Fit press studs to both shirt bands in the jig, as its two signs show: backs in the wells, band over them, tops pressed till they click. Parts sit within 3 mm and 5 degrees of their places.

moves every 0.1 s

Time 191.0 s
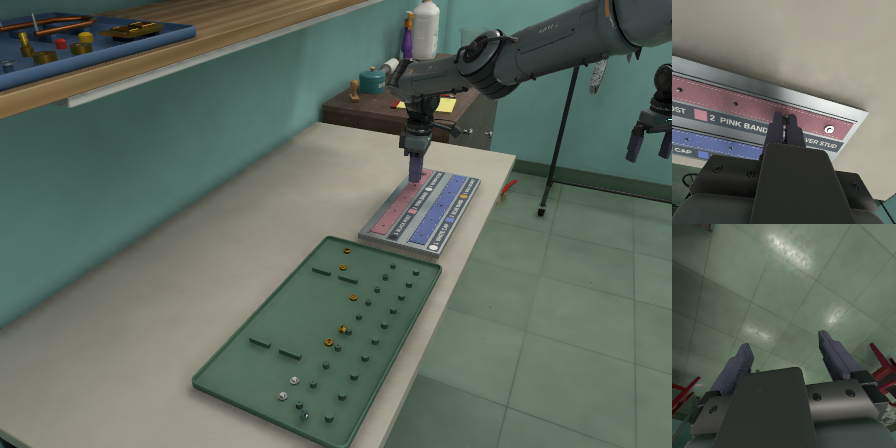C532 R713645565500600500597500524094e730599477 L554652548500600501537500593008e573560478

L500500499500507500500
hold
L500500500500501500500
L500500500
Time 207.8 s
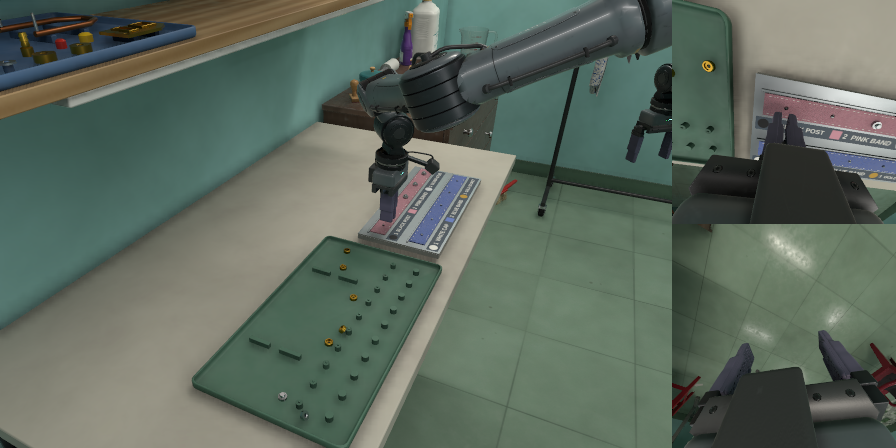C532 R713645565500600500597500524094e730600477 L531651493499600501543500590008e540556425

L479500452
L479500452
L479501452500500500503
L479500452
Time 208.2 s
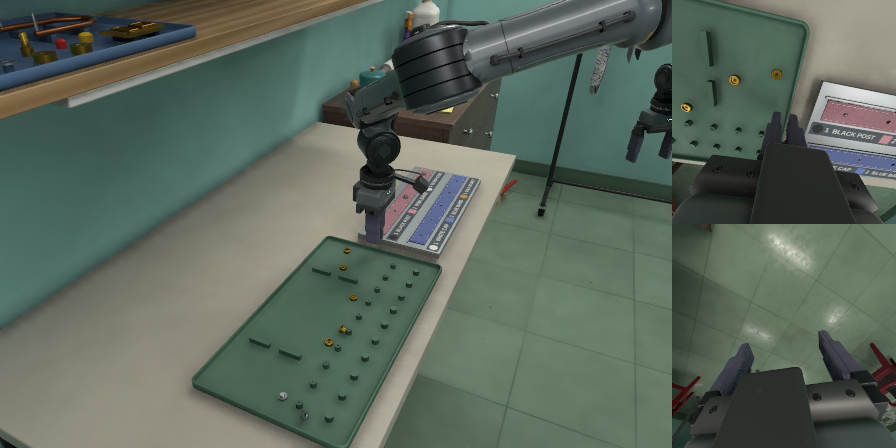C532 R713645565500600500597500524094e730599477 L522651471500600501543500590011e535544409

L479500452
L479500452
L479500452500500500503
L479500452
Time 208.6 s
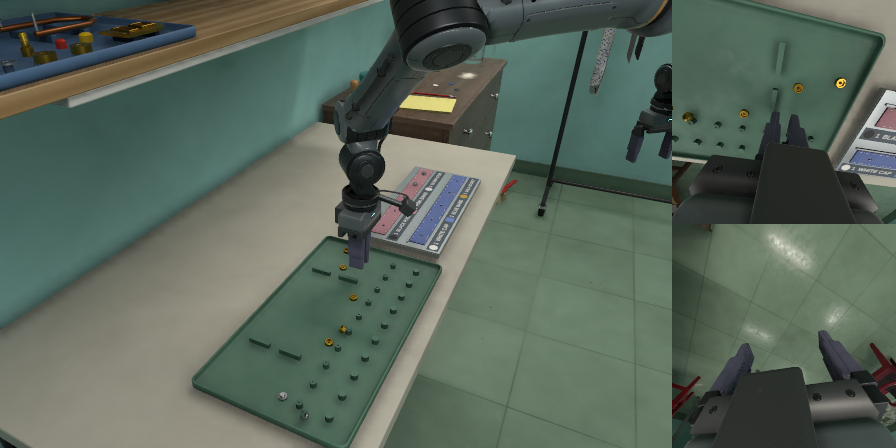C532 R713645565500600500597500524094e730599477 L513651450500600501544500590014e533527402

L478501452
L478501452
L479500452500500500503
L480500452
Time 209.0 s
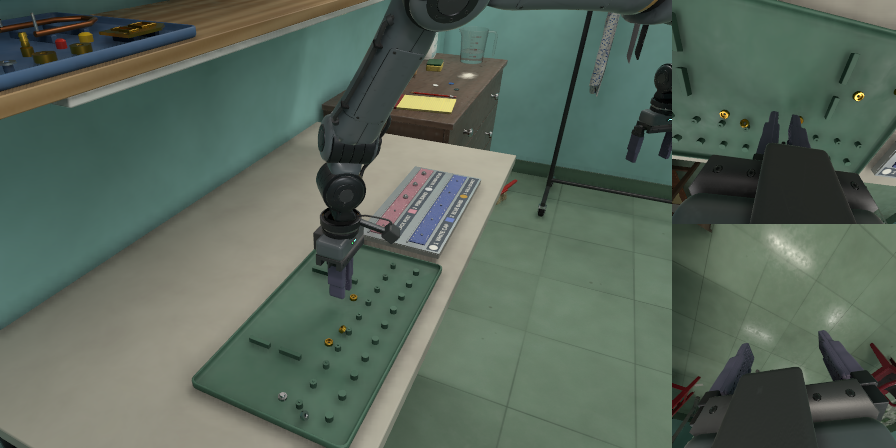C532 R713645565500600500597500524094e730599477 L504651428500600500544500590017e533516402

L479500452
L479500452
L479500452500500500504
L479500452
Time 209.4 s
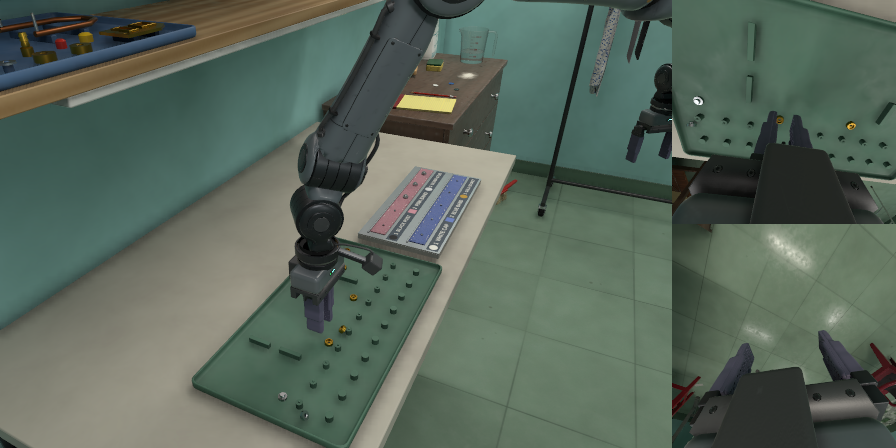C532 R713645565500600500597500524094e730600477 L495651406500600500544500590021e533514401

L479501452
L480502453
L482503457
L485505467
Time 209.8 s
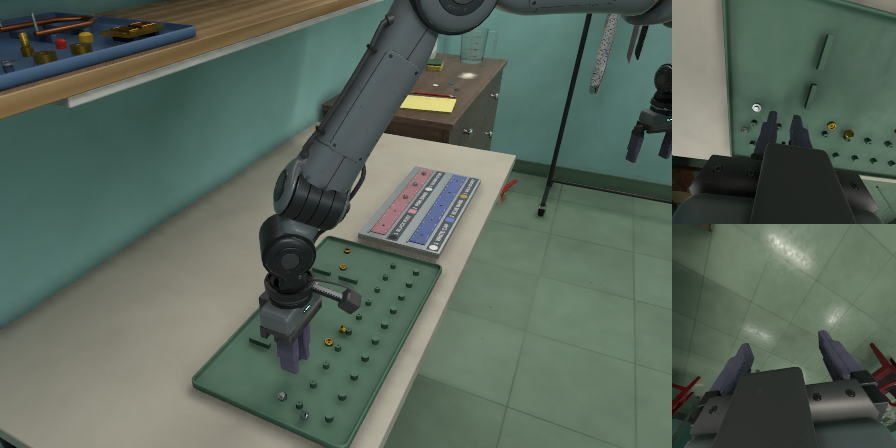C532 R713645565500600500597500524094e730599477 L487651386500600501544499590021e534520398

L490507477
L494506486
L497503493
L499501497
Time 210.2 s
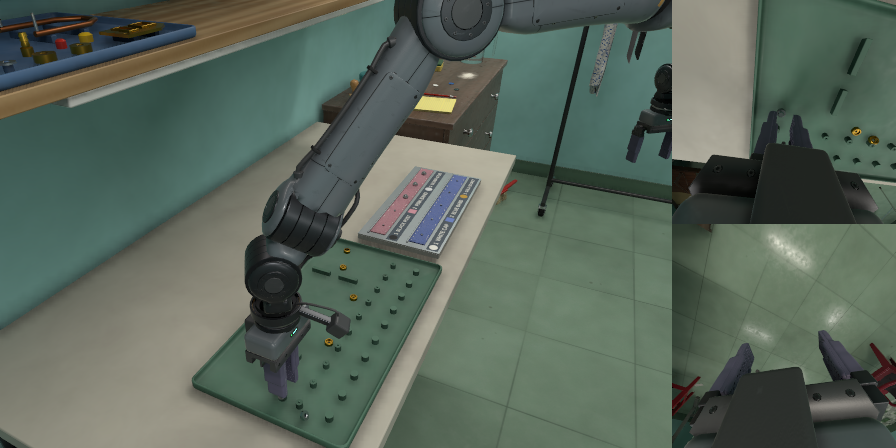C532 R713645565500600500597500524094e730599477 L484654379500600501544499590021e534526396

hold
hold
hold
L499505500
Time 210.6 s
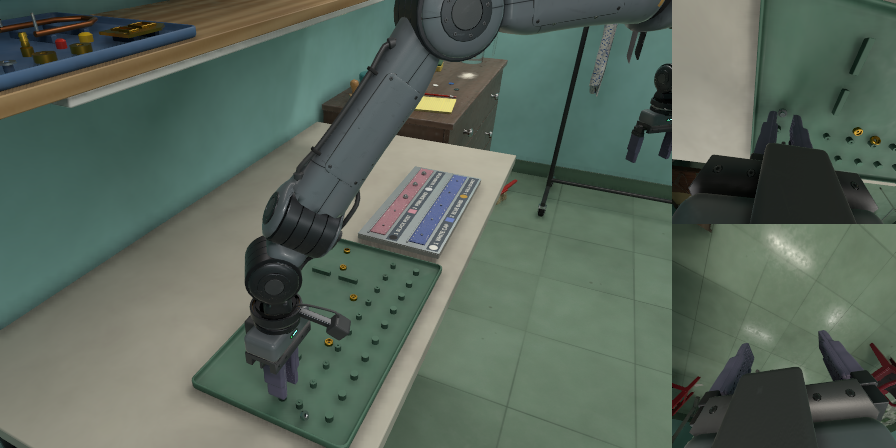C532 R713645565500600500597500524094e730600477 L484654378500600500544500590021e534526396

L498509499
L499511500
L499510500
L500507500
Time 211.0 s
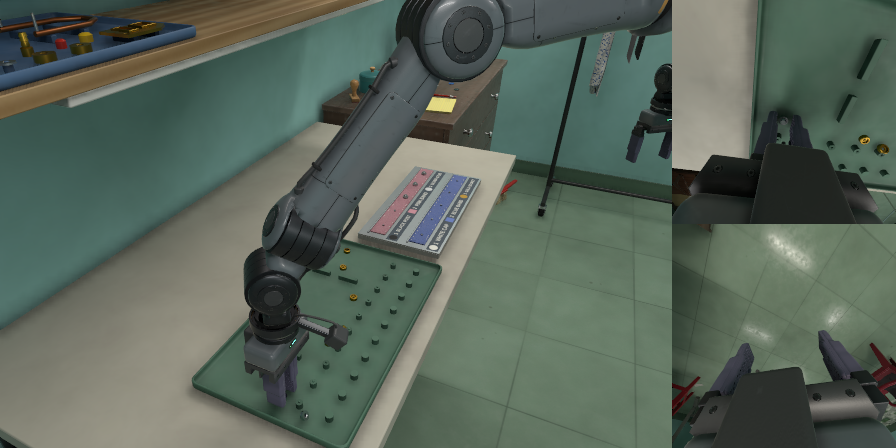C532 R713645565500600500597500524094e730600477 L483658378500600501544500590021e535531395

L500504500
hold
hold
L500500500500500500487
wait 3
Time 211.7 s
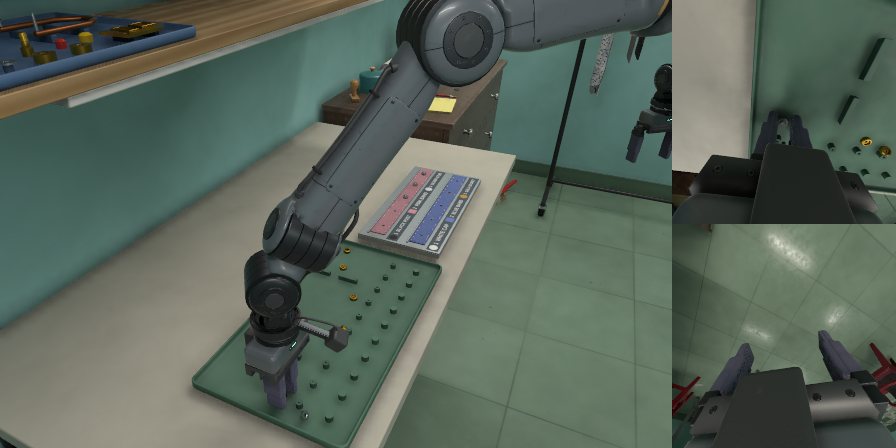C532 R713645565500600500597500524094e730600477 L483659378500600501544499590021e535532395

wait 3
L500500500500500500495
hold
hold
L500491500
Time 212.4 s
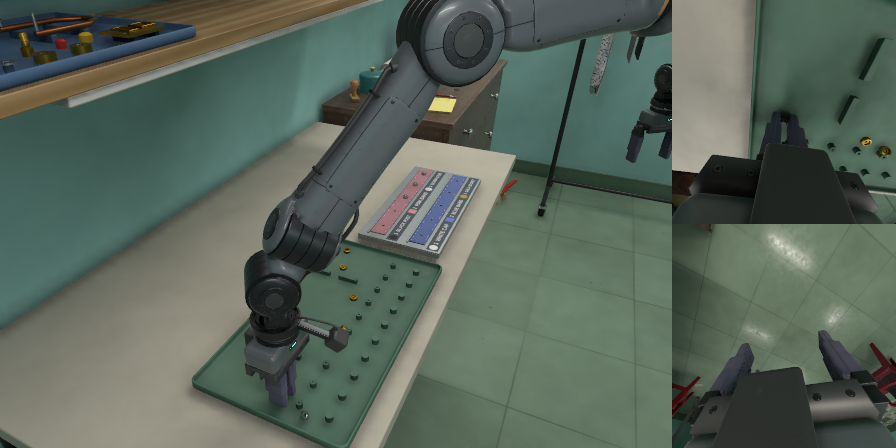C532 R713645565500600500597500524094e730600477 L483659378500600501544499590013e535532395

L501482501
L504480512
L510484525
L517492538
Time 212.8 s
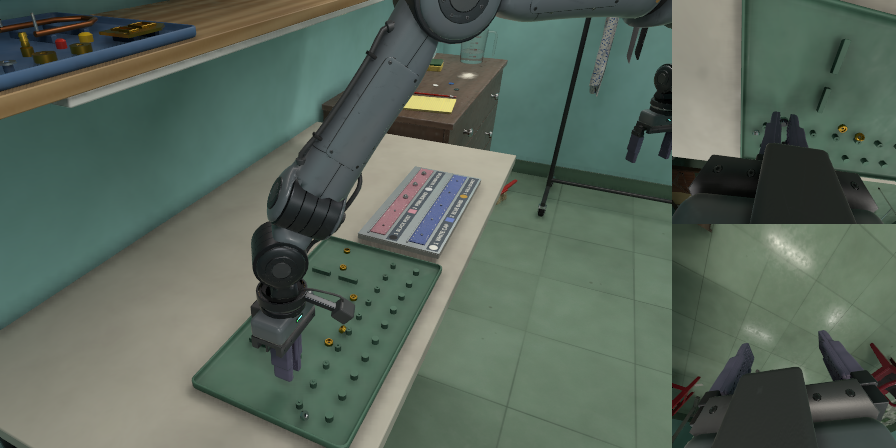C532 R713645565500600500597500524094e730599477 L486651386500600501543500590013e534521398

L521498547
L522500551
L521500551
L521500550
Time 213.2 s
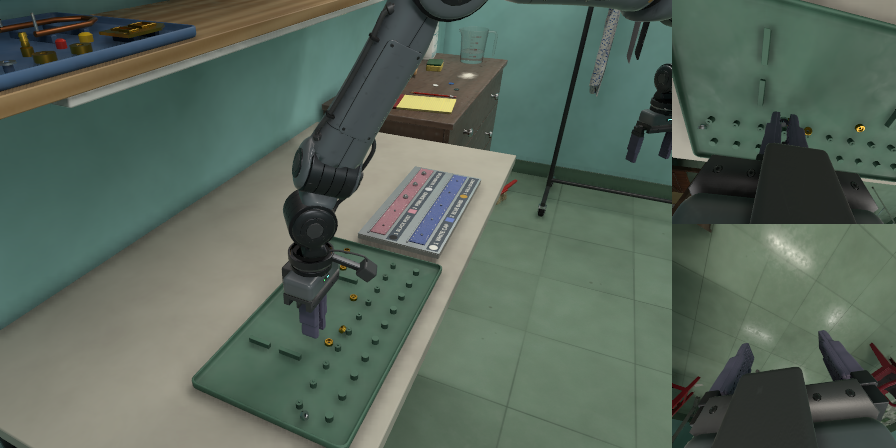C532 R713645565500600500597500524094e730600477 L495651408500600501544500590013e533515400

L521500550
L521500550
L522500550
L522500550
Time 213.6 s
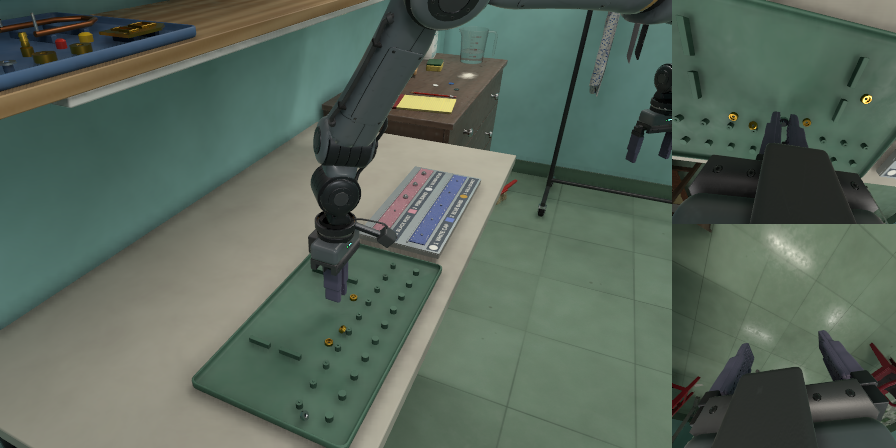C532 R713645565500600500597500524094e730600477 L504651431500600501544500590013e533516401

L521500550
L521500550
L521500550
L521500550
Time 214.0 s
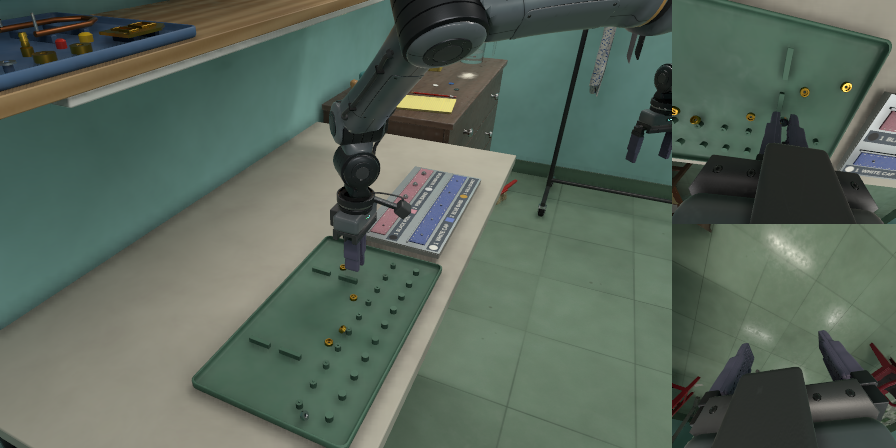C532 R713645565500600500597500524094e730600477 L513651453500600501544499590013e533528402

L521500550
L521500550
L522500550
L522500550
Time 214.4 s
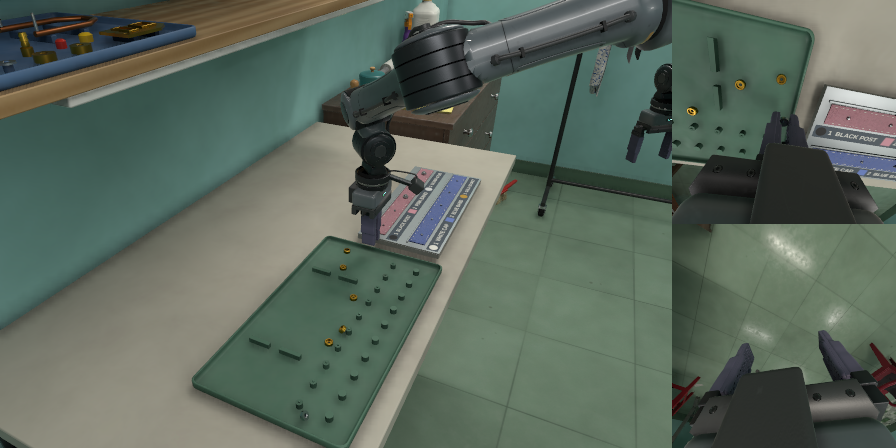C532 R713645565500600500597500524094e730600477 L522651476500600501544499590013e535545410

L521500551
L521500550
L521500550
L521501549
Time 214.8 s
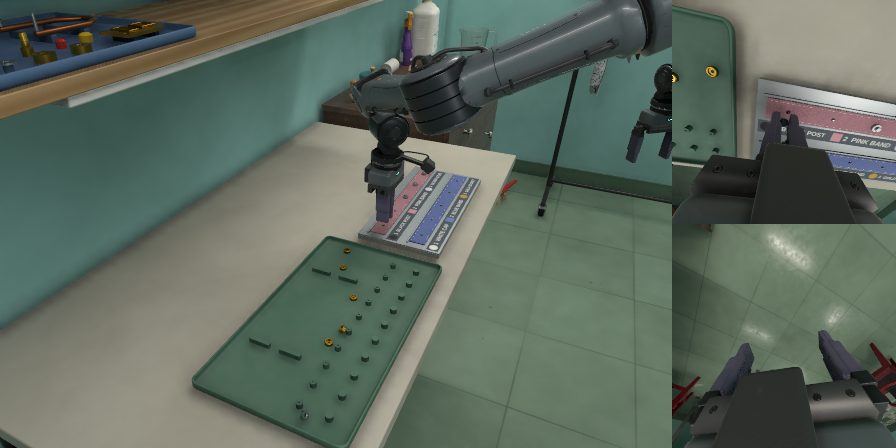C532 R713645565500600500597500524094e730600477 L531651498500600501544499590013e541558427

L520502546
L515503536
L510505526
L506504515
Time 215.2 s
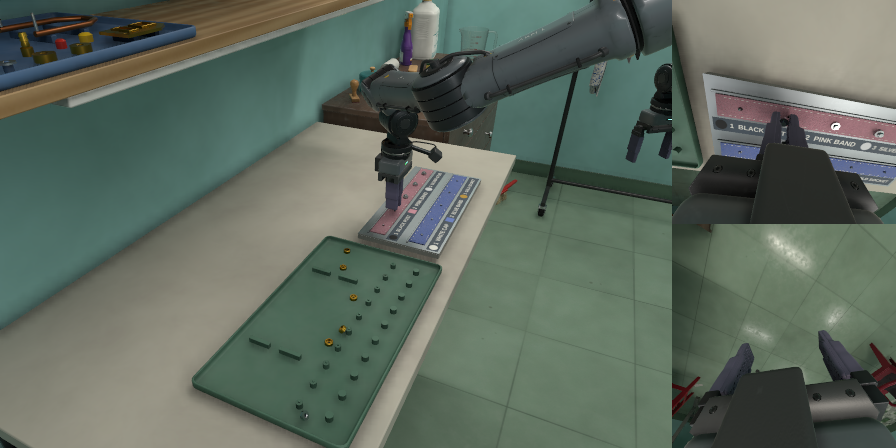C532 R713645565500600500597500524094e730599477 L537652513500600500544500590013e548563443

L503503507
L501502502
hold
L500500500
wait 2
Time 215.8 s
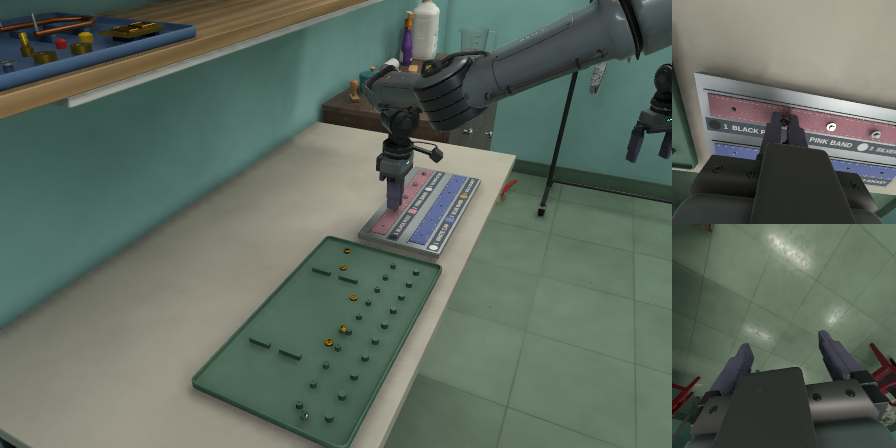C532 R713645565500600500597500524094e730599477 L537653514500600501544500590013e549563445

L501503500
L501507500
L501507500
L501504500500500500510
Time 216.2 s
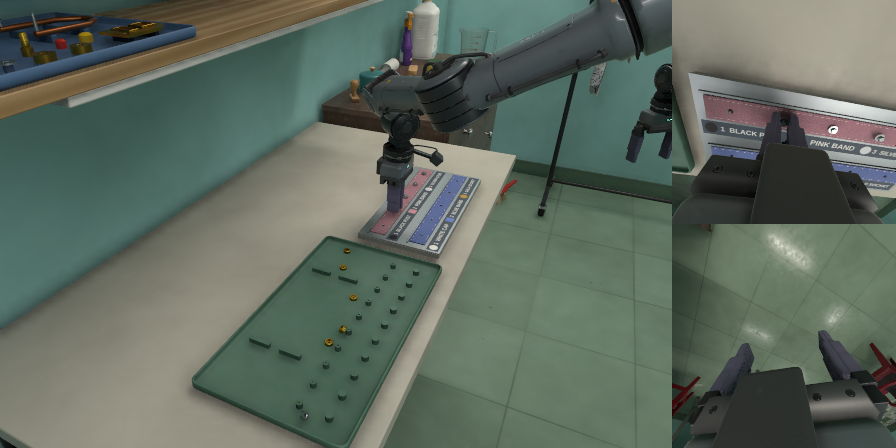C532 R713645565500600500597500524094e730600477 L538655514500600501543500590013e549564445

L500502500500500500506
hold
hold
hold
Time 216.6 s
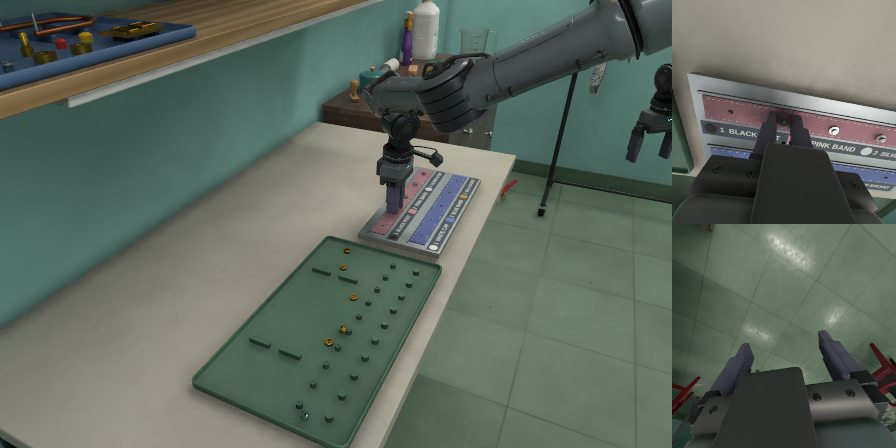C532 R713645565500600500597500524094e730599477 L538655514500600500543500590019e550564446

hold
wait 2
L500497500
L500493500
L500493500
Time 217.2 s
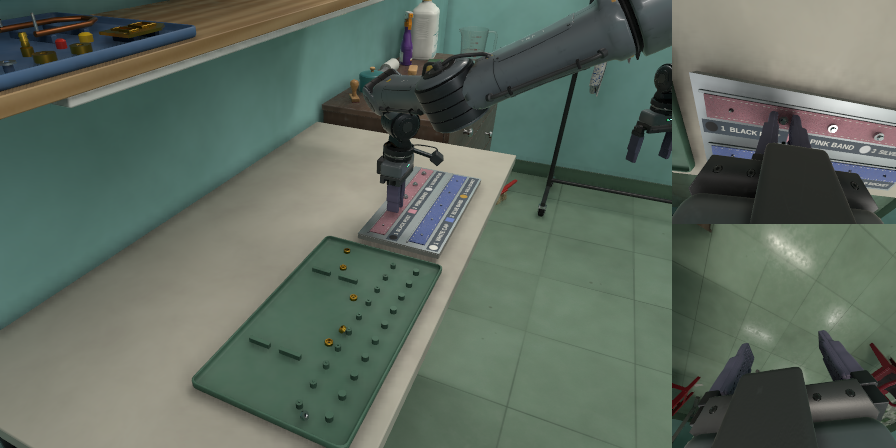C532 R713645565500600500597500524094e730599477 L538654514500600501543499590019e549564445

L501496500
L501498500
hold
hold
L499500500500500500482
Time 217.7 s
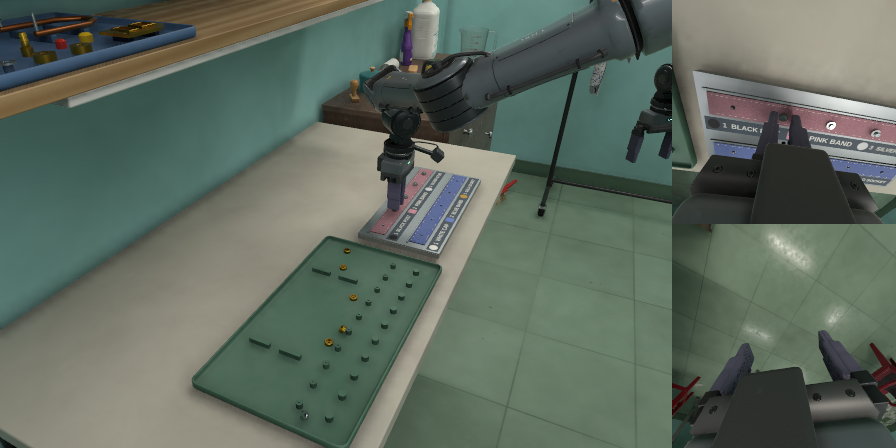C532 R713645565500600500597500524094e730600477 L538653514500600501543500590019e549564445

hold
hold
hold
hold
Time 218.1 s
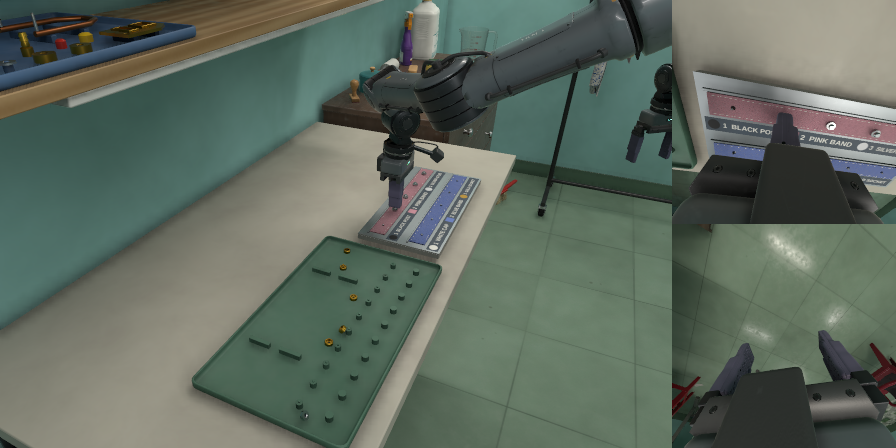C532 R713645565500600500597500524094e730600477 L538653514500600501543499590000e549563445

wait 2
L500503500
L501507499
L501508499
L501509499
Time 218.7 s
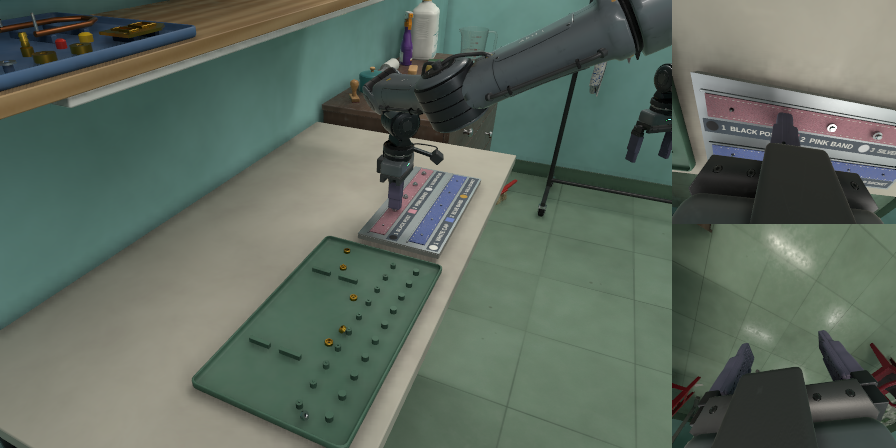C532 R712645565500600500597500524094e730599477 L538654515500600501543499590000e549564445

L502513498
L502515498
L502515498
hold
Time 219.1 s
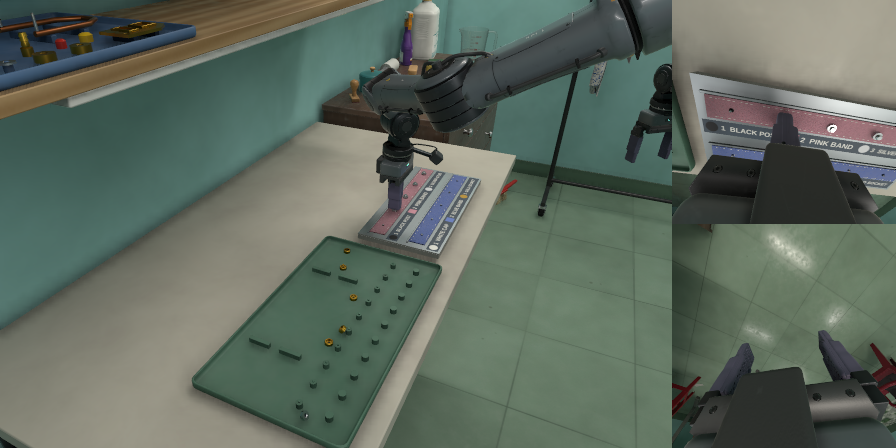C532 R712645565500600500597500524094e730599477 L538654515500600501543499590000e549564445

hold
hold
L502506498
L501498496500500501510
L493492487500500501507e490492487
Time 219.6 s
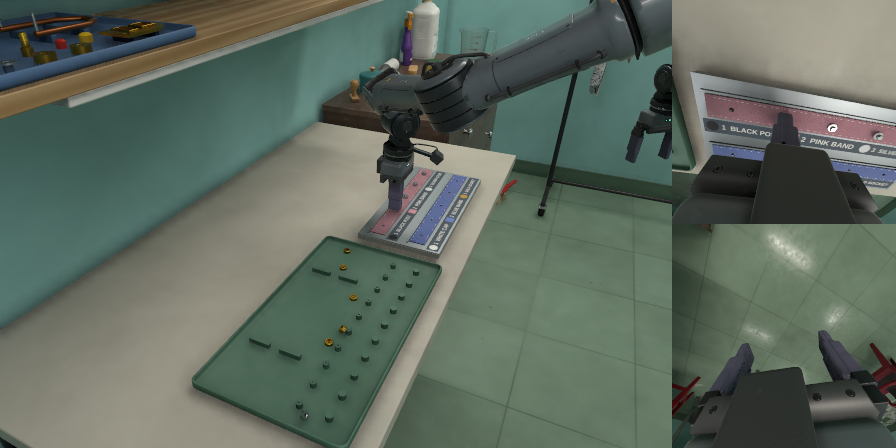C532 R713645565500600500597500524094e730600477 L538654514500600500544500590000e549564445

L481488477500500500511
L471492467
L468498461500500500508
L468500459
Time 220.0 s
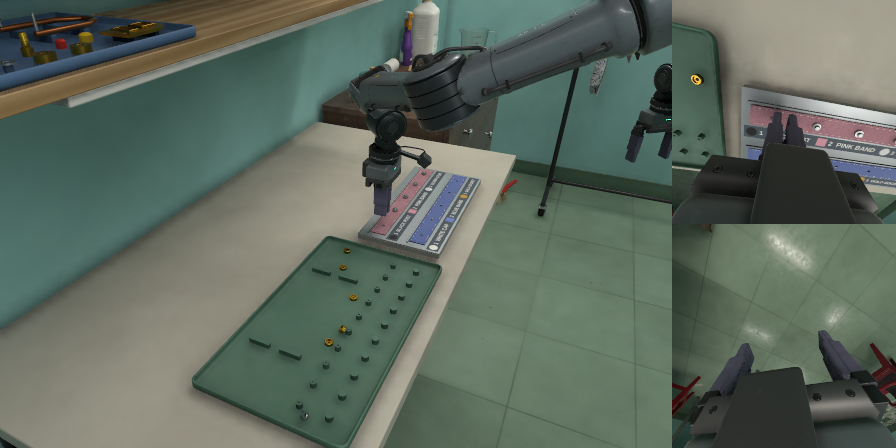C532 R712645565500600500597500524094e730599477 L527651500500600500543500590007e542559433

L468500459500500500516
L467501460
L469502463
L476505471
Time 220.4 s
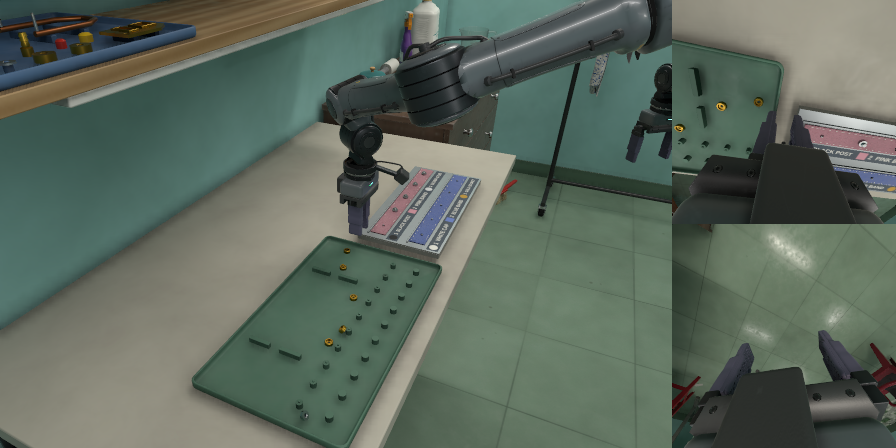C532 R713645565500600500597500524094e730599477 L513651482500600500543500590023e538552420

L484507480
L491506488
L495503494
hold
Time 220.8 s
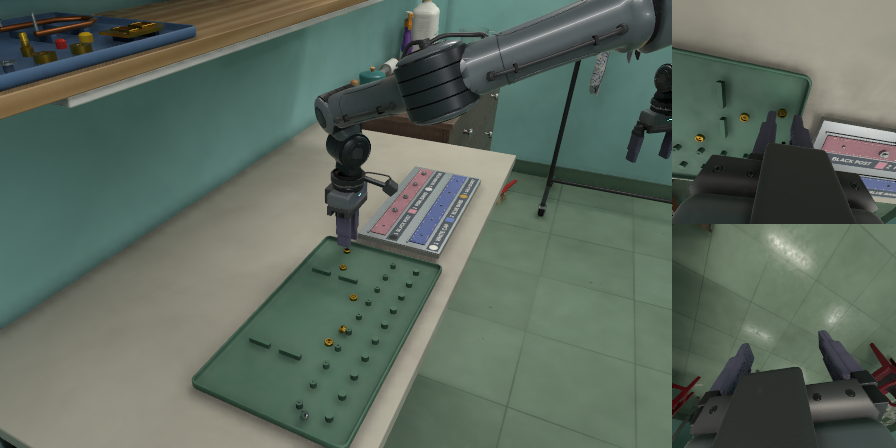C532 R713645565500600500597500524094e730599477 L508653476500600500543500590023e537551417

L500501499
hold
hold
L500505500
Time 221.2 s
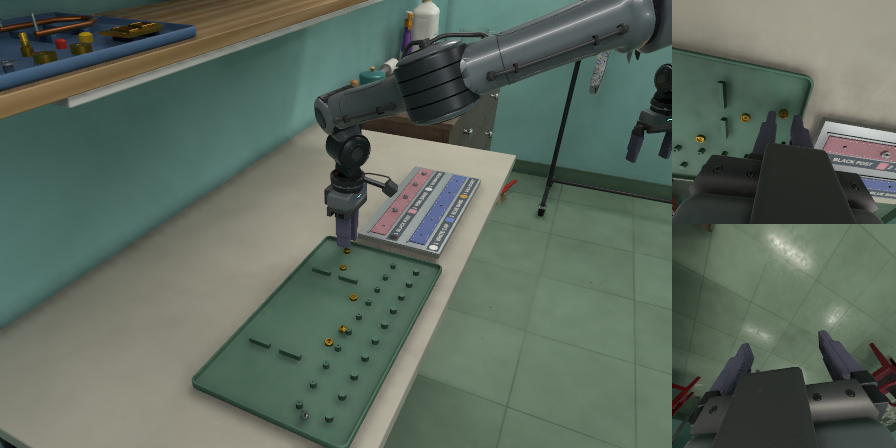C532 R713645565500600500597500524094e730599477 L508653476500600500543500590023e537551417

L501510499
L501511499
L500510499
L499507500
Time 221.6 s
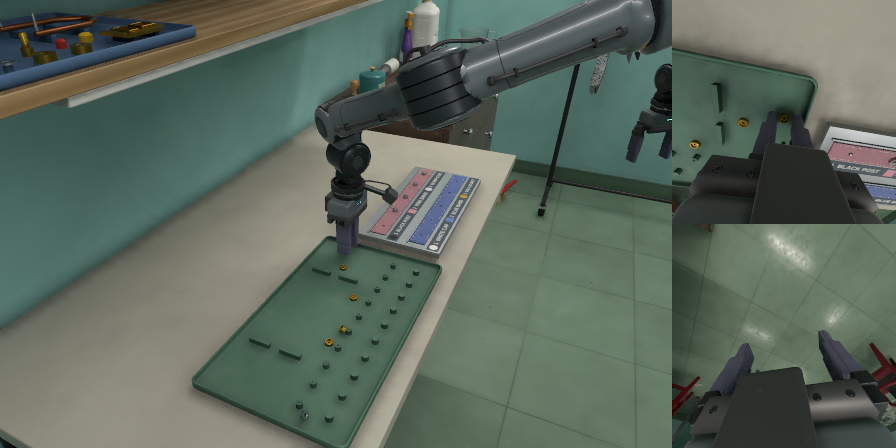C532 R713645565500600500597500524094e730599477 L509658475500600500543500590023e538553418

L500505500
hold
hold
L500500500500500500486
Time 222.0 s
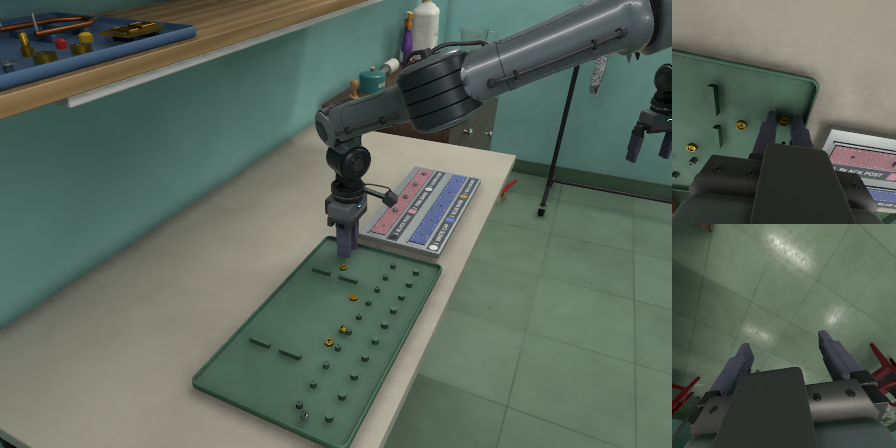C532 R713645565500600500597500524094e730599477 L509659475500600500543500590023e539554418

hold
hold
hold
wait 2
L500500501500500500494
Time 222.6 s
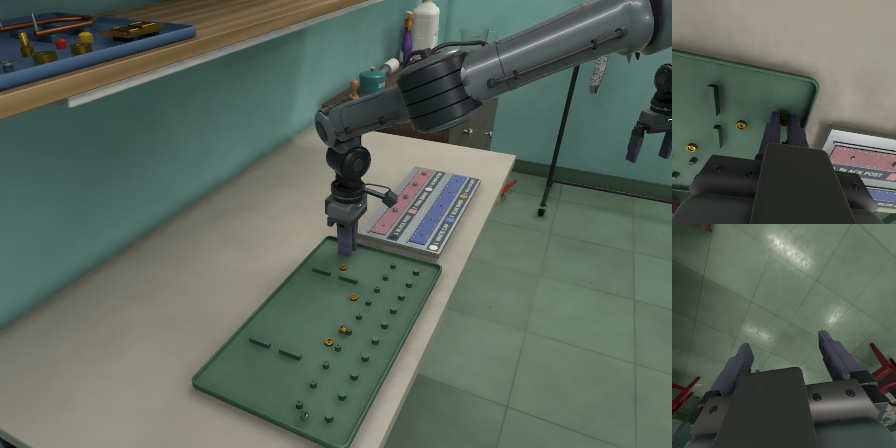C532 R713645565500600500597500524094e730599477 L509659475500600500543500590014e538554418

hold
L500500500
hold
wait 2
L500491500
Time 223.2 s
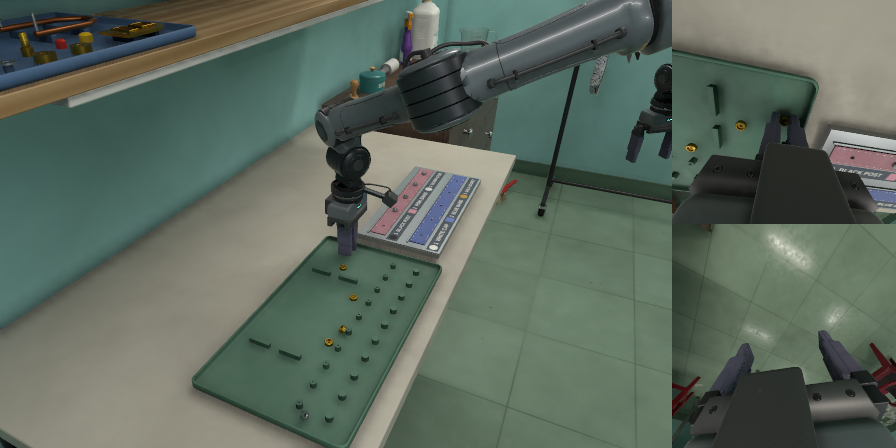C532 R713645565500600500597500524094e730599477 L509659475500600500543500590014e539554418

L501482501
L508480508
L517484518
L528491529
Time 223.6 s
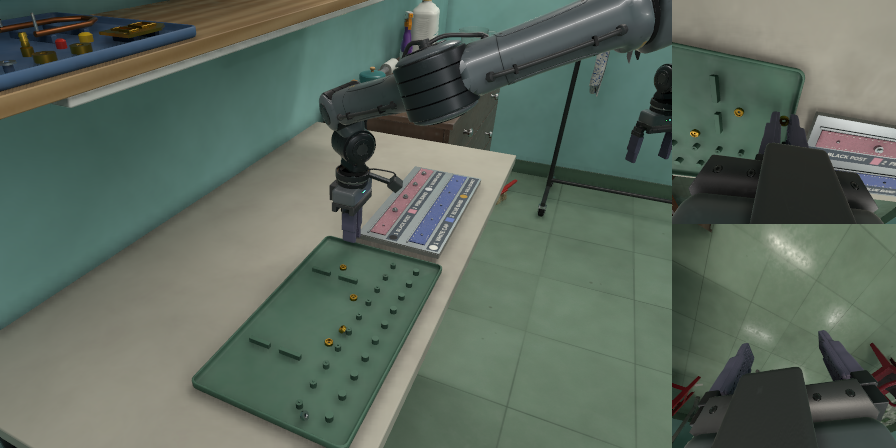C532 R712645565500600500597500524094e730599477 L512651479500600500543500590014e537552418

L536497536
L539500539
L538501539
L538500539
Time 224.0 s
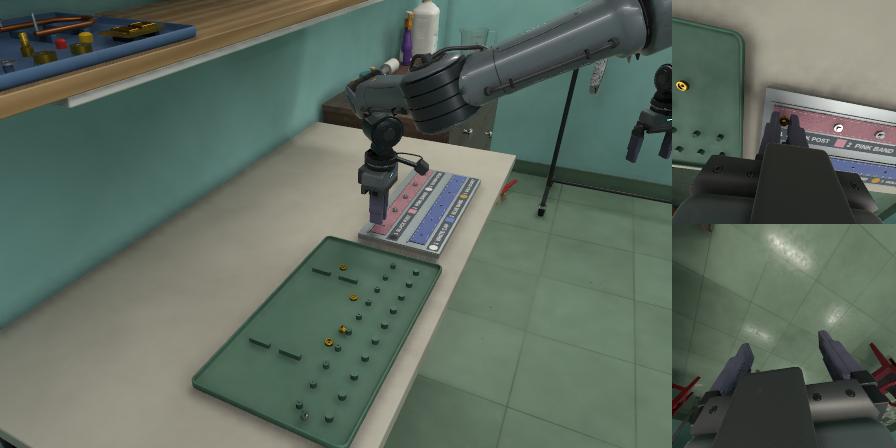C532 R713645565500600500597500524094e730599477 L528651496500600500543500590014e541559428

L538500539e514511532
L538500539
L537500539
L538500538
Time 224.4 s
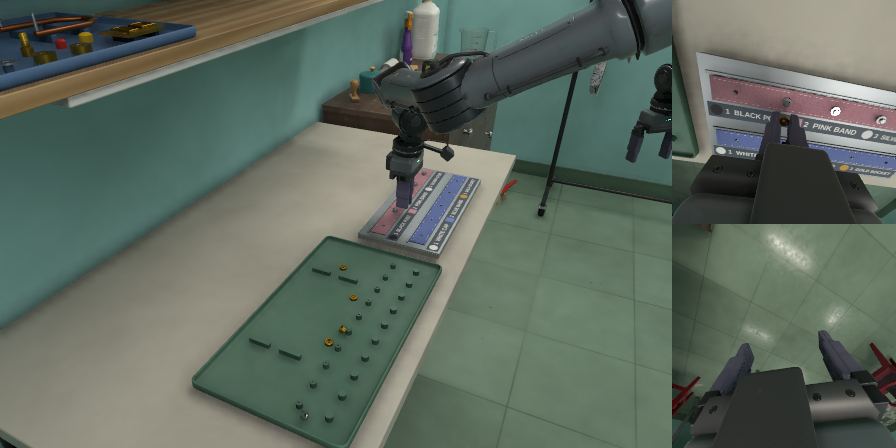C532 R713645565500600500597500524094e730599477 L545651514500600500543500590014e548564444

L538500538
L538500538
L538500539
L538500539
